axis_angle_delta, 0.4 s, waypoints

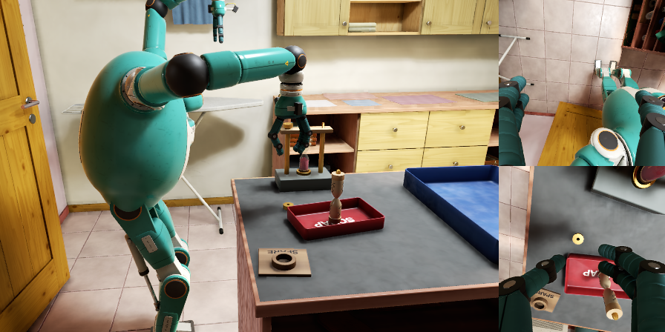R 404 -402 1034, 0 0 -100, 96 28 0, 39, tips 0 -29 145, 12 28 146, -12 28 147. L 289 331 1297, 0 0 -100, 0 -100 0, 126, tips 0 75 145, 12 -74 147, -12 -74 147. Base. Camera 127 -1403 1355, 15 93 -34, 99 -16 -1

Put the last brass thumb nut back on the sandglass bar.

right position: -0.4 -2.3 -11.0; rotation: 0.12 0.09 0.99 1.6; gripper: 3.9; thumb: 0.0 0.0 0.0; index: 0.0 -0.1 0.0; middle: 0.0 0.0 0.0
left position: 0.0 0.0 0.0
base: 0.0 0.0 0.0
